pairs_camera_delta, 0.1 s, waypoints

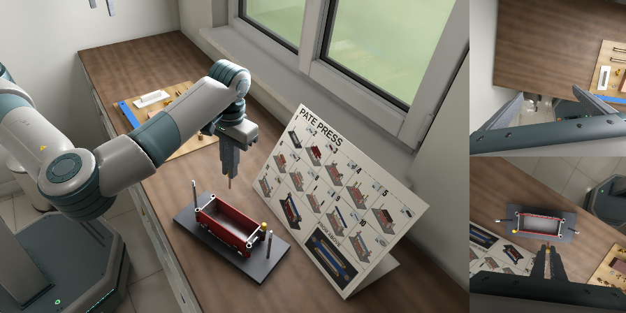R -12 36 854, 0 73 68, -77 -44 46, 11. L -559 -623 1415, 0 74 68, 76 44 -48, 128. Base. Camera 795, 0 -73 -68

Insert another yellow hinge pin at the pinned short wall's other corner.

R: position x=+34 y=+67 z=-81 rotation rx=-0.4 ry=+0.3 rz=-0.2 grip=-11 | L: position x=-1 y=+0 z=+1 rotation rx=+0.0 ry=+0.0 rz=-0.1 | base forward=+0 left=+0 turn_left=+0.0
